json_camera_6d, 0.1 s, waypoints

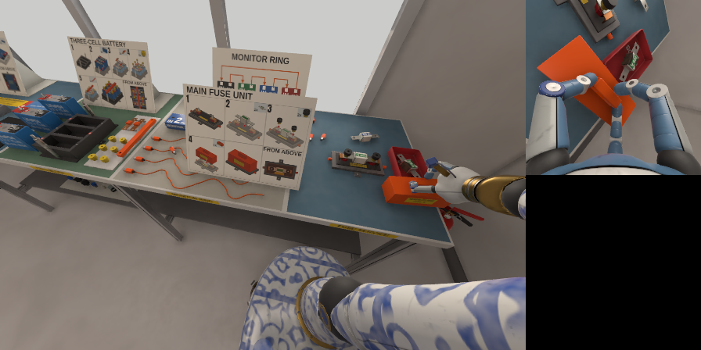R 495 16 547, 15 -10 98, 92 -34 -18, 39, tips 0 -35 146, 9 5 138, -28 24 146. Base. Camera 542, 0 -61 -79
{"arm": {"position": [0.495, 0.016, 0.547], "rotation": [-0.349, -0.936, -0.042, 0.924, -0.337, -0.179], "gripper": 0.039, "thumb": [0.000, -0.035, 0.146], "index": [0.009, 0.005, 0.138], "middle": [-0.028, 0.024, 0.146]}, "base": [0.000, 0.000, 0.000]}

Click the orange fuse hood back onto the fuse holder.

{"arm": {"position": [0.493, -0.009, 0.519], "rotation": [-0.338, -0.940, -0.044, 0.928, -0.325, -0.184], "gripper": 0.025, "thumb": [0.000, -0.015, 0.140], "index": [0.008, 0.004, 0.138], "middle": [-0.010, -0.004, 0.135]}, "base": [0.000, 0.000, 0.000]}
